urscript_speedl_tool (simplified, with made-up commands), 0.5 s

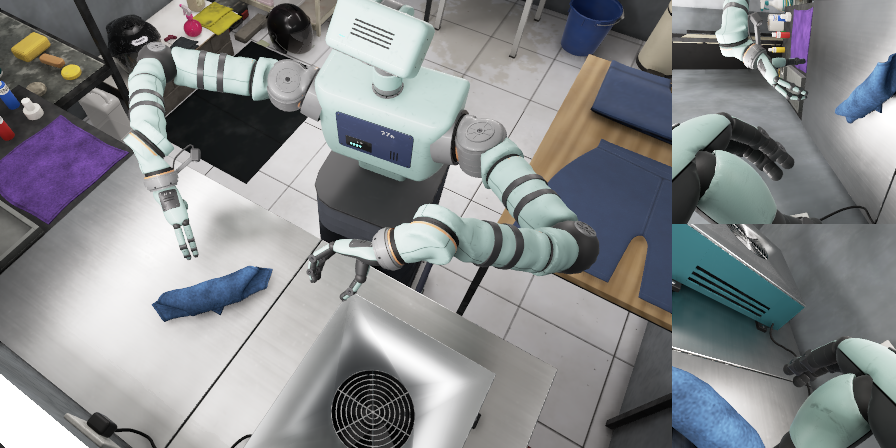R -314 874 523, 6 99 -16, 33 -17 -93, 81, tips 12 -10 103, 18 89 104, 3 89 106. L -16 745 350, -46 75 -48, 80 11 -59, 43, tips 13 -11 104, 17 -67 105, 3 -67 105. Base. Camera 1051, -1 85 53, 100 1 0

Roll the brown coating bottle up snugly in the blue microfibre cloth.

halt
